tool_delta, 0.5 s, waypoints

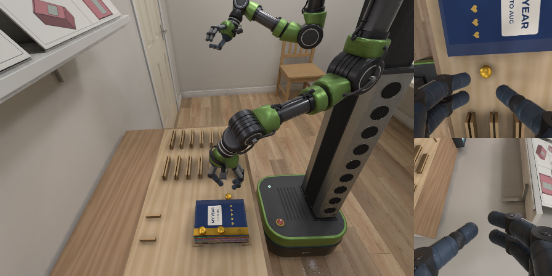R 1 237 994, -70 21 -68, -15 -98 -15, 11, tips 0 -14 145, 12 14 147, -12 14 147. L 29 551 455, 8 100 -1, -98 8 18, 28, tips 0 23 145, 12 -22 146, -12 -22 147. Base. Camera 1452, -4 62 79, 100 7 0

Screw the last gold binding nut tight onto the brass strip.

R500500500t500500500i500500500m500499500 L494507576498499476501t500500500i500500500m500500500 B500500500
